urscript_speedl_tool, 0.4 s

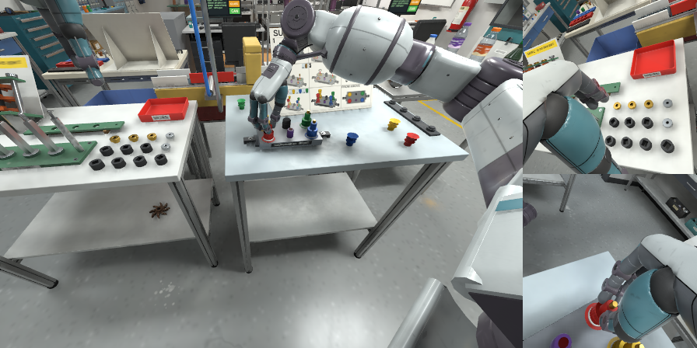R 23 301 509, 2 100 1, -76 2 -65, 7, tips 20 44 153, 34 72 154, 9 71 153. L -333 113 410, 0 100 0, 62 0 -78, 119, tips 22 14 152, 30 -130 154, 6 -130 154. Base. Camera 378, 0 71 71, 100 0 0

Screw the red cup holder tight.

speedl(in_tool([0.002, 0.000, 0.000, 0.00, 0.00, 1.75]), a=5) # right
rq_move(255) # right
set_thumb([0.000, 0.000, 0.000]) # right
set_index([0.000, 0.000, 0.000]) # right
set_middle([0.000, 0.000, 0.000]) # right
speedl(in_tool([0.000, 0.000, 0.000, 0.00, 0.00, 0.00]), a=5) # left
rq_move(0) # left
set_thumb([0.000, 0.000, 0.000]) # left
set_index([0.000, 0.000, 0.000]) # left
set_middle([0.000, 0.000, 0.000]) # left
set_base([0.000, 0.000, 0.000])
